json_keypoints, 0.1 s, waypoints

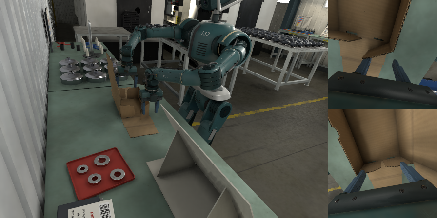R 486 -136 942, 2 1 -100, 100 -5 2, 98. L 436 129 905, 1 0 -100, -100 5 -1, 58. Base. Camera 810 991 1454, -41 -77 -49, -90 42 9
{"right": {"points": [483.1, -137.1, 1061.6, 427.0, -133.1, 940.3, 545.1, -139.5, 943.1]}, "left": {"points": [434.8, 128.6, 1024.7, 396.5, 130.5, 904.4, 474.8, 126.5, 905.0]}, "base": [0.0, 0.0, 0.000]}

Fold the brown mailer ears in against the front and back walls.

{"right": {"points": [487.4, -138.6, 1047.7, 427.2, -135.1, 928.2, 545.3, -141.6, 927.1]}, "left": {"points": [436.6, 96.0, 1024.0, 398.3, 96.8, 903.7, 476.5, 92.6, 904.3]}, "base": [0.5, -0.6, 0.000]}
